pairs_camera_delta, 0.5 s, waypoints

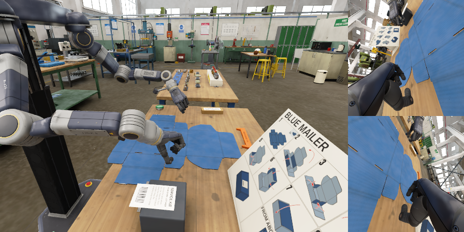R 5 153 637, 41 86 29, 42 -46 78, 13, tips 17 27 107, 17 67 108, 6 43 74, -10 40 67, -21 39 59. L 52 -20 1024, 41 84 36, -20 -30 93, 13, tips 18 -27 107, 17 -67 108, 6 -43 75, -10 -40 66, -22 -39 60. Base. Camera 1262, 0 -91 -41

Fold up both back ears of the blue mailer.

R: position x=-3 y=+31 z=+20 grip=+1 thumb thumb_x=+0 thumb_y=-1 thumb_z=+0 index index_x=+0 index_y=+0 index_z=+0 middle middle_x=+0 middle_y=+0 middle_z=+0 ring ring_x=+0 ring_y=+1 ring_z=+0 little little_x=+1 little_y=+0 little_z=+0 | L: position x=-4 y=+37 z=+8 grip=+1 thumb thumb_x=+0 thumb_y=+0 thumb_z=+0 index index_x=+0 index_y=+1 index_z=+0 middle middle_x=+0 middle_y=+0 middle_z=+0 ring ring_x=+0 ring_y=+0 ring_z=+0 little little_x=+1 little_y=+0 little_z=+0 | base forward=+0 left=+0 turn_left=+0.0
